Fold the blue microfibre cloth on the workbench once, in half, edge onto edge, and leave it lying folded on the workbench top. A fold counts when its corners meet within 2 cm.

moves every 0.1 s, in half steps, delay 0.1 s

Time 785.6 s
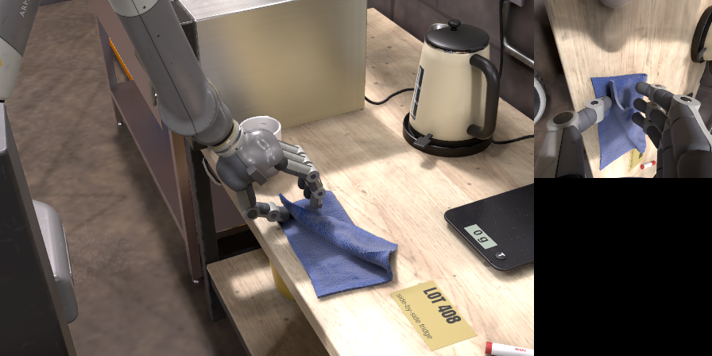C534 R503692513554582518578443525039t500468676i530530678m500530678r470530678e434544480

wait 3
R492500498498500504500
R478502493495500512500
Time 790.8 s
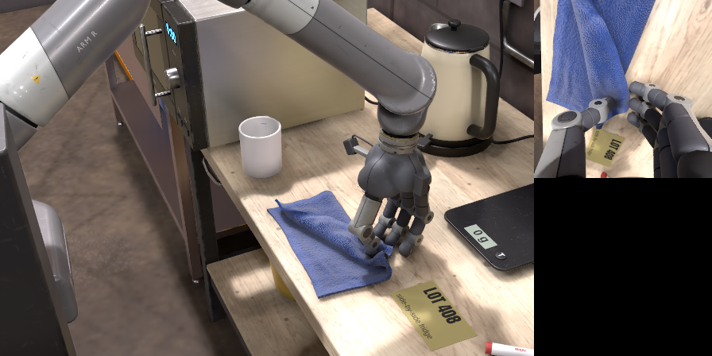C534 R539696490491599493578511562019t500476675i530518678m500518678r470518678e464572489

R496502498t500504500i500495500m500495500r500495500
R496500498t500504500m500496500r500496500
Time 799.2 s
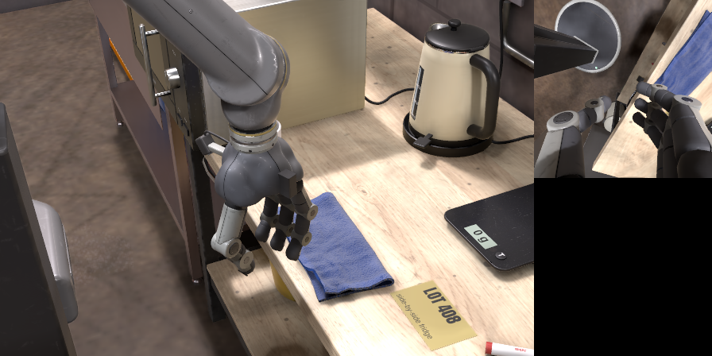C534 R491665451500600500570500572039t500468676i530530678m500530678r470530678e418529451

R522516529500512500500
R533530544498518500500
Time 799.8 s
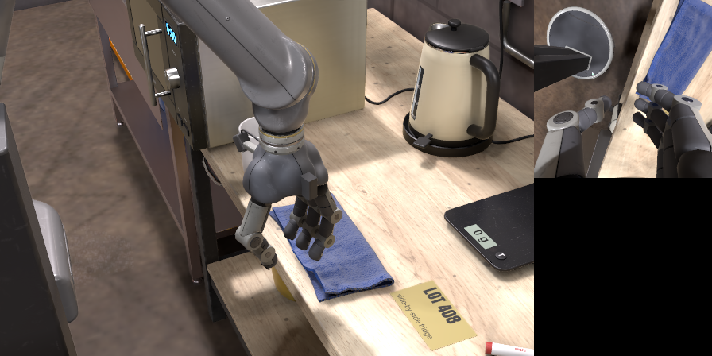C534 R502676464499600499584501554039t500468676i530530678m500530678r470530678e434539471

R517568523502528498500
R509562511
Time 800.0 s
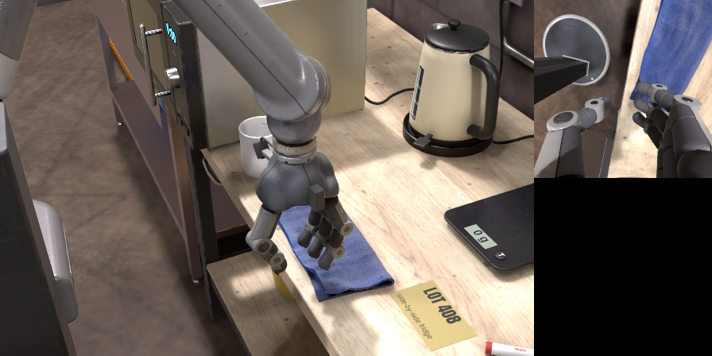C534 R504684467499600500590501544039t500468676i530530678m500530678r470530678e439544477

R504554504
R500540500
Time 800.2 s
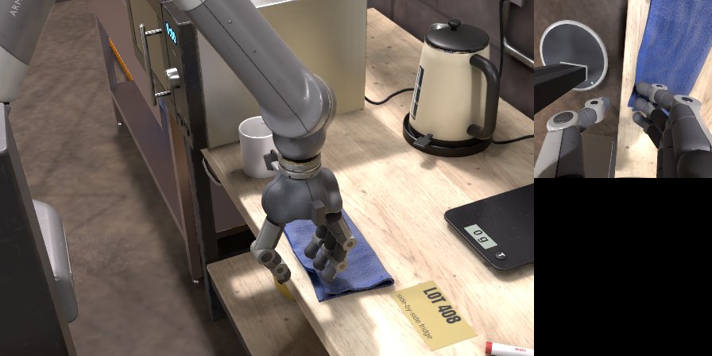C534 R505691468499600500592501540039t500468676i530530678m500530678r470530678e443547479

R498526500
R498510500500502498500
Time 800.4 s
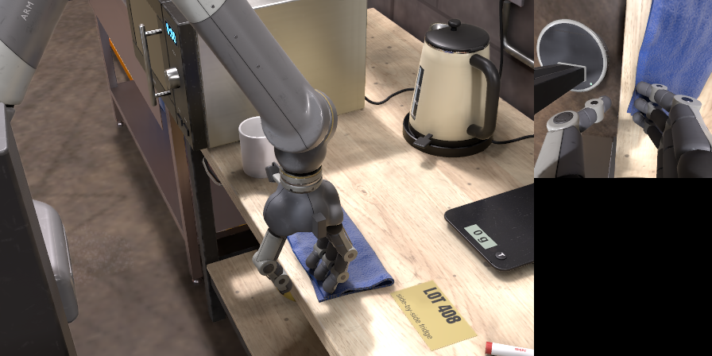C534 R505695468499600500592501540039t500468676i530530678m500530678r470530678e445549479

R498504500
Rr500501500
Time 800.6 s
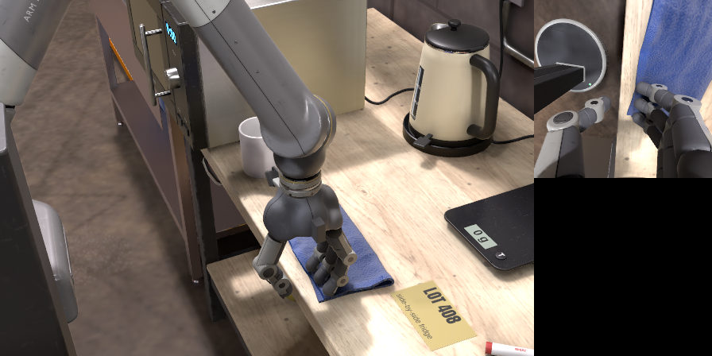C534 R505696468500600500592500539039t500468676i530530678m500530678r470530678e445549479

hold
R498498500
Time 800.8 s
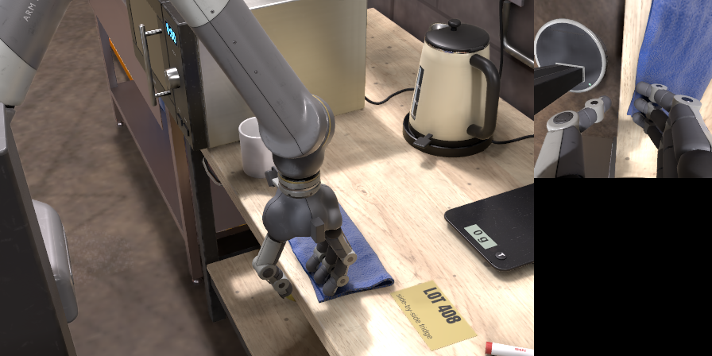C534 R505696468501600500592499539039t500468676i530530678m500530678r470530678e445549479

R498486500
R500470498
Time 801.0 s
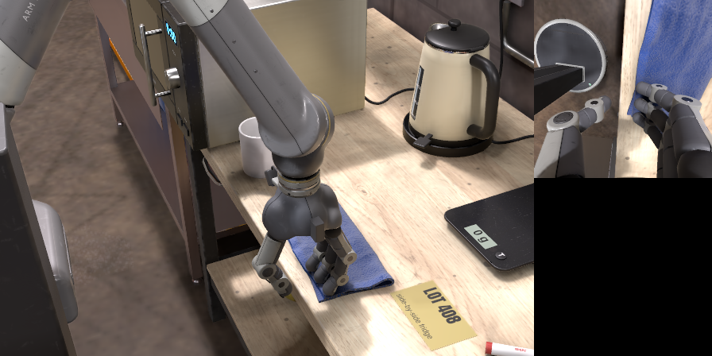C534 R505694468500600500592500539039t500468676i530530678m500530678r470530678e444548479

R498450496
R496436494
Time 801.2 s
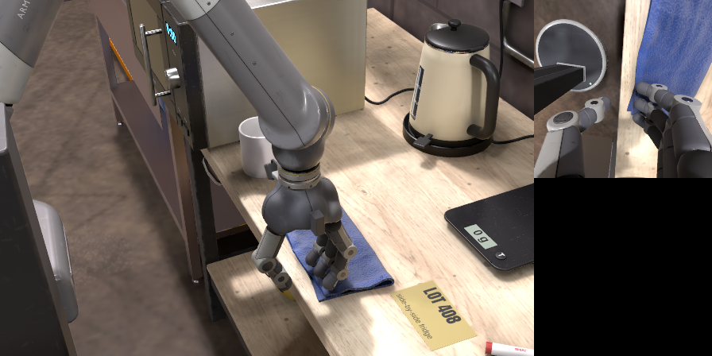C534 R505689468500600500592500539039t500468676i530530678m500530678r470530678e441545477

R497430490
R497428486
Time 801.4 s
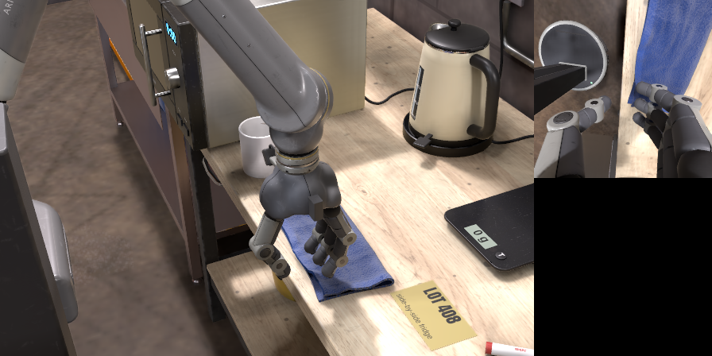C534 R505681467501600500592499539039t500468676i530530678m500530678r470530678e436541474

R495434484
R495444484
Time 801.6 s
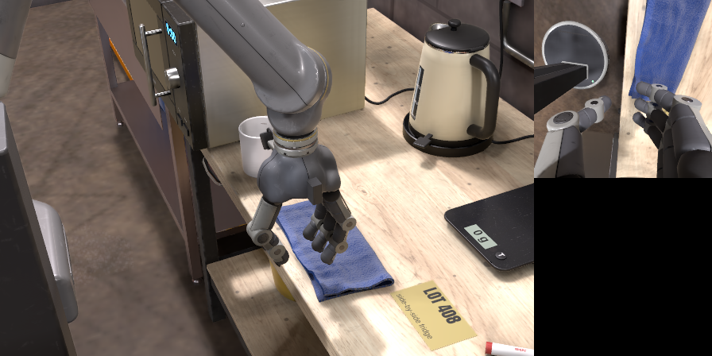C534 R504673465501600500592499539039t500468676i530530678m500530678r470530678e431538470

R495460488
R496474492
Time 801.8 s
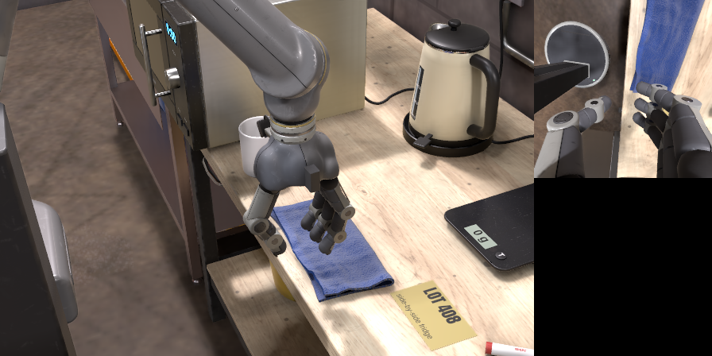C534 R504669463501600500592499539039t500468676i530530678m500530678r470530678e428536468

R500488496
hold
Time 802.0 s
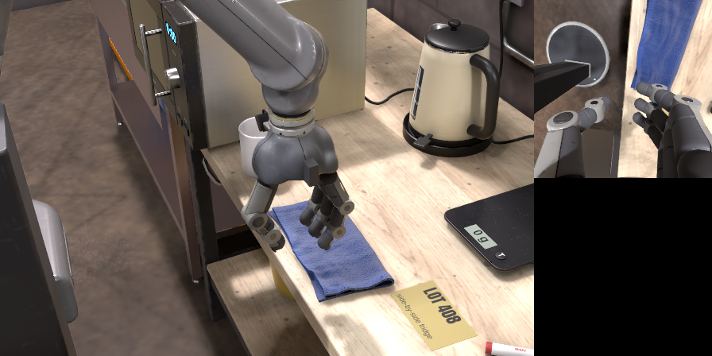C534 R503667463500600500592500539039t500468676i530530678m500530678r470530678e427535467

hold
hold
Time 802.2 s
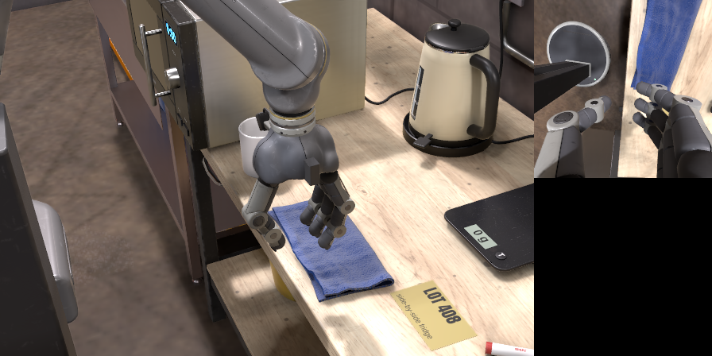C534 R504667463500600500592500539039t500468676i530530678m500530678r470530678e427535467

hold
hold
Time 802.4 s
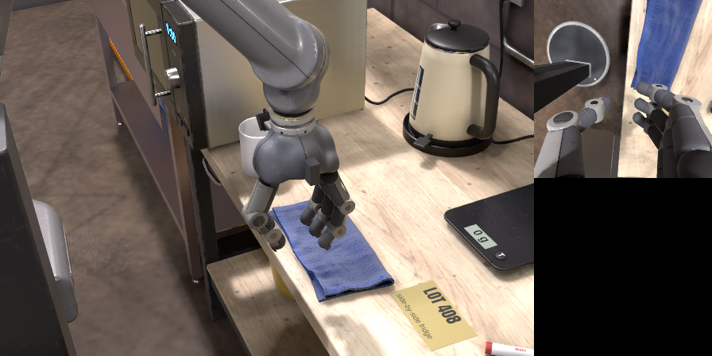C534 R504667463500600500592500539039t500468676i530530678m500530678r470530678e427535467

hold
hold
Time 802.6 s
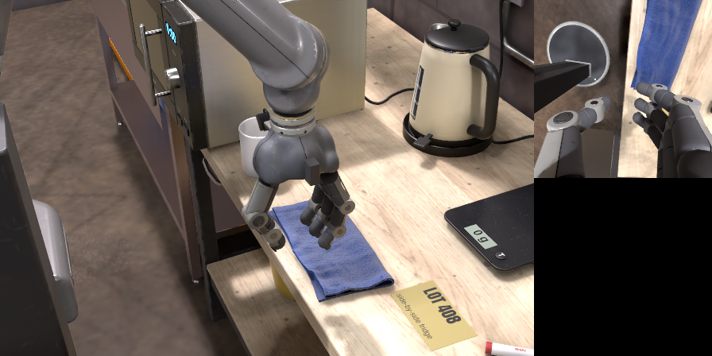C534 R504667463500600500592500539039t500468676i530530678m500530678r470530678e427535467

hold
hold
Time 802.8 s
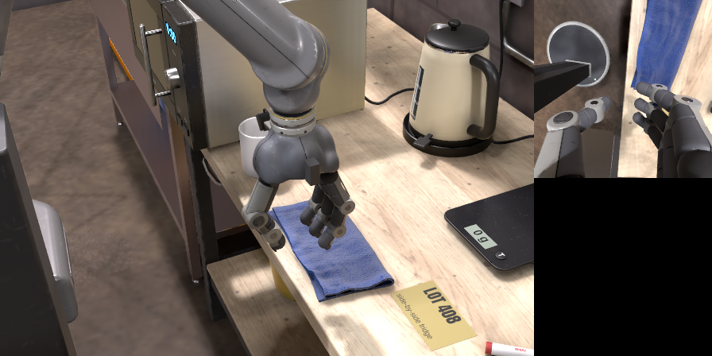C534 R504667463500600500592500539039t500468676i530530678m500530678r470530678e427535467

hold
hold
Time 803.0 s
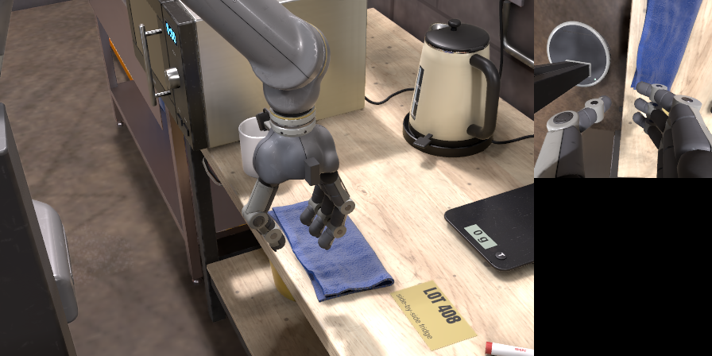C534 R504667463500600500592500539039t500468676i530530678m500530678r470530678e427535467

done
